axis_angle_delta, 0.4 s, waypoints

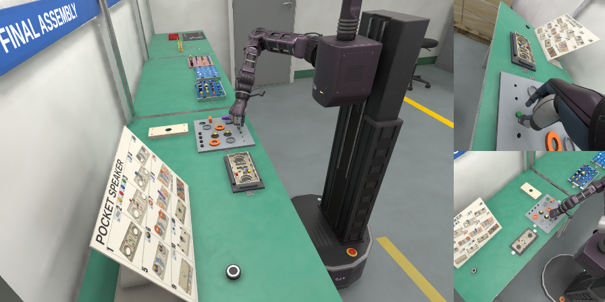R 402 -122 35, 0 0 -100, 58 82 0, 10, tips 13 23 105, 13 55 105, 6 37 62, -8 33 56, -18 33 49. Base. Camera 590 924 624, -10 -82 -56, -99 15 -5

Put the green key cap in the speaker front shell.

position: 0.0 0.0 -2.2; rotation: 0.12 0.06 0.99 0.5; gripper: 1.0; thumb: 0.0 0.0 0.0; index: 0.0 0.0 0.0; middle: 0.0 0.0 -0.1; ring: 0.0 0.0 0.0; little: 0.0 0.0 -0.1
